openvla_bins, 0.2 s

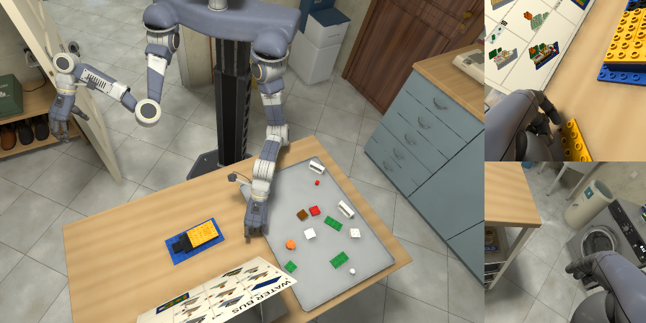R -623 -123 1041, -4 57 82, -36 76 -55, 96, tips 15 -12 123, 21 106 124, 4 106 125, -13 107 122, -28 104 102. L 26 235 1022, -5 57 82, 18 -80 57, 34, tips 15 -13 109, 15 -81 110, 6 -44 74, -10 -40 66, -21 -39 60. Base. Camera 1845, 4 -57 -82

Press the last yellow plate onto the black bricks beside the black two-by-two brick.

128 128 128 128 128 128 255 128 128 128 128 128 128 128 128 128 128 128 128 128 128 128 127 132 134 128 130 131 89 128 128 128 128 128 128 128 128 128 128 128 128 128 128 128 128 128 128
